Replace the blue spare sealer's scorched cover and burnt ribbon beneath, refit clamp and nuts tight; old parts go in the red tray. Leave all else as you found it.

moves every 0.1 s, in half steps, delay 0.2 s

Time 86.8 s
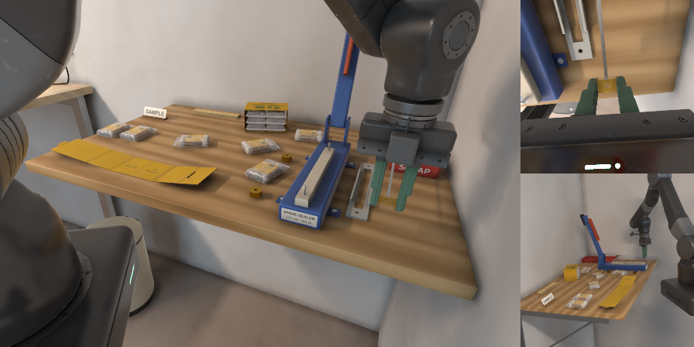C529 R549563343500600500591500458025e486440332

R392482534500496500500
R392498532
R415518525
R441534516501498502500
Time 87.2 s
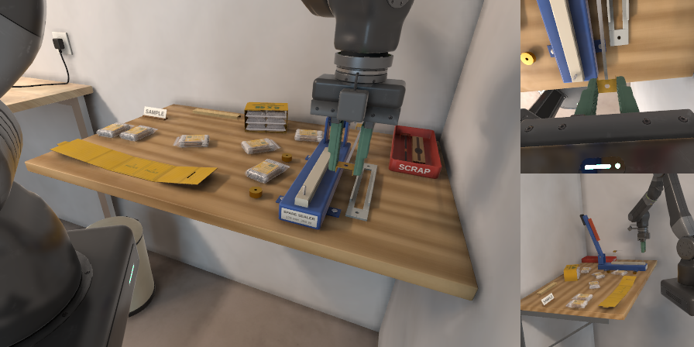C529 R533554348500600500592500460025e469431330

R469544507
R489544503
R498528501
R498508499
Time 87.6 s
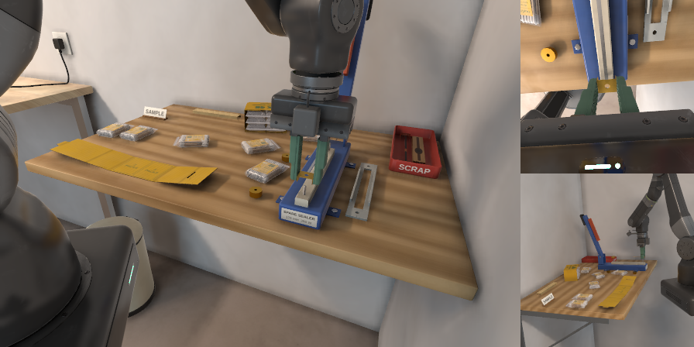C529 R519562352499600500592501461025e465430332

hold
hold
hold
R498504499
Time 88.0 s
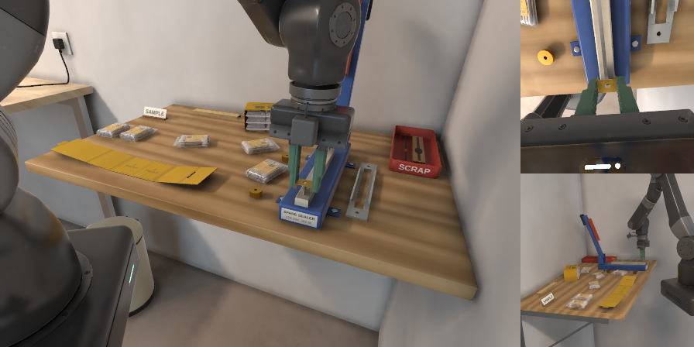C529 R519564353499600500592501461025e467431334

R498508499
R498508499
R499508498
R499508498
R500508500
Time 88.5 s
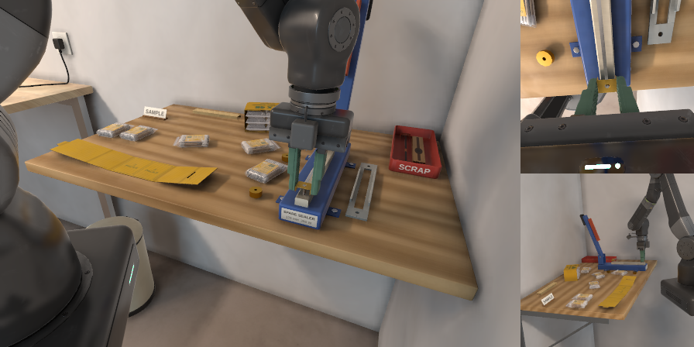C529 R519566353499600500592501461025e468432335

R500508500
R498510499
R499510498
R499508498
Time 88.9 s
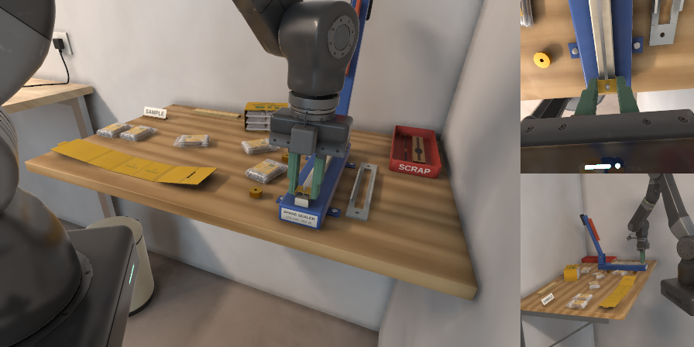C529 R519568353499600500592501461025e469433336

hold
R498500499
hold
hold
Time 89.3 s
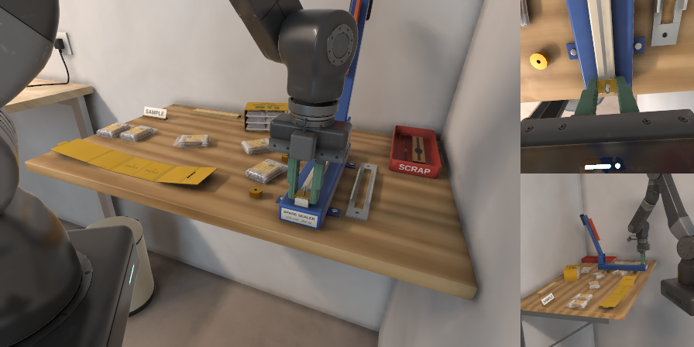C529 R519570352499600500592501461025e471434337

R498498499500500500513
hold
hold
hold
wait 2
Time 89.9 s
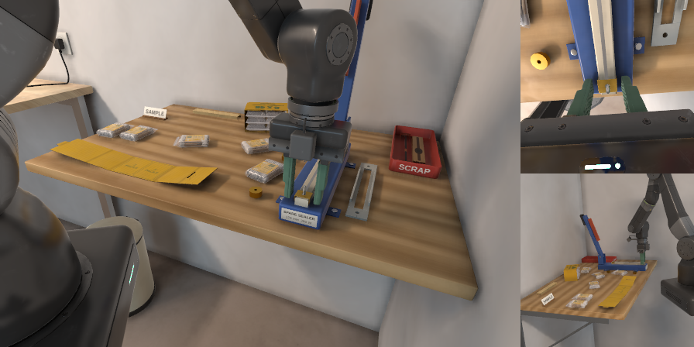C529 R519570353499600500592501461038e471434337

R500486500
R499462502
R497448510501514498500
R493452523500540500500
R491462537500566500500
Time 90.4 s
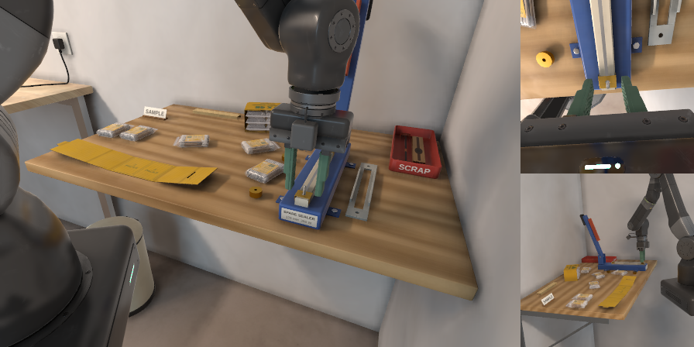C529 R519566353499600500592501461038e468432335

R489472549500582500500
R488476555500590500500
R489478557500594500500
R488480553500590500500
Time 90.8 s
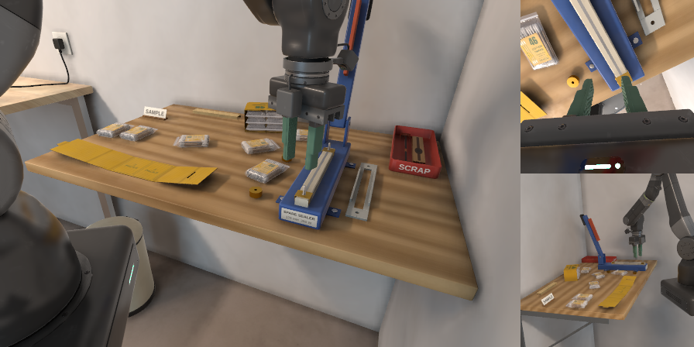C529 R517557362500600500560500420038e462430334

R489482549502580501500
R492486533502558501500
R498492514500528500500
R498498501
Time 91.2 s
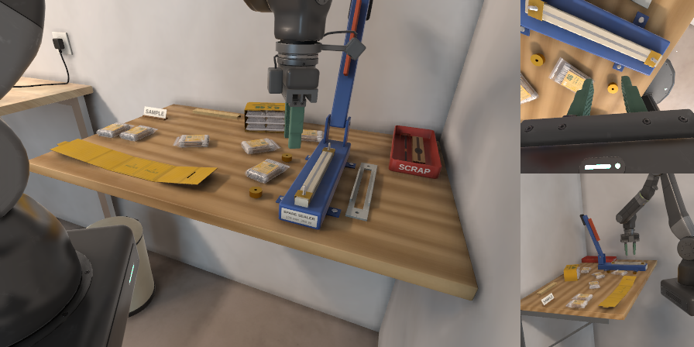C529 R515553374500600500502500400038e459430337

hold
hold
hold
R486498525502502501500
R471498556502504501500
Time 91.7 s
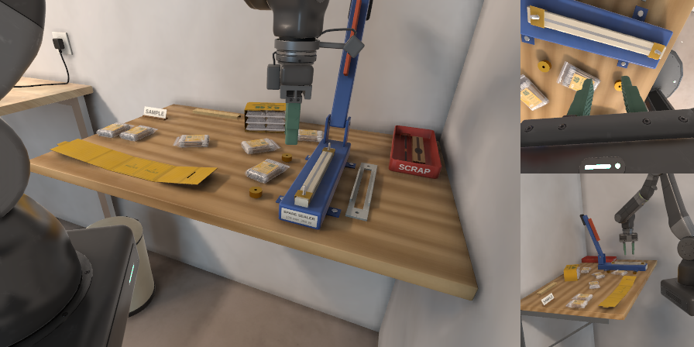C529 R515552375500600500495500400038e459430338

R457498579500506500500
R452498592500508500500
R450498598500508500500
R448498597500508500500
